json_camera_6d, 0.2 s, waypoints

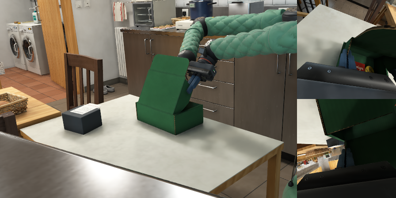R 28 -51 1405, -70 62 -36, 57 18 -80, 2. L 152 -35 1241, -55 78 -30, -70 -23 68, 2. Camera 529, -8 -94 -32
{"right": {"position": [0.028, -0.051, 1.405], "rotation": [0.432, 0.766, 0.476, 0.571, 0.176, -0.802], "gripper": 0.002}, "left": {"position": [0.152, -0.035, 1.241], "rotation": [-0.459, -0.584, -0.670, -0.700, -0.227, 0.678], "gripper": 0.002}}

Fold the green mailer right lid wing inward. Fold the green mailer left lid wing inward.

{"right": {"position": [0.034, -0.039, 1.413], "rotation": [0.356, 0.831, 0.427, 0.582, 0.160, -0.797], "gripper": 0.003}, "left": {"position": [0.161, -0.026, 1.251], "rotation": [-0.393, -0.676, -0.623, -0.695, -0.226, 0.683], "gripper": 0.003}}
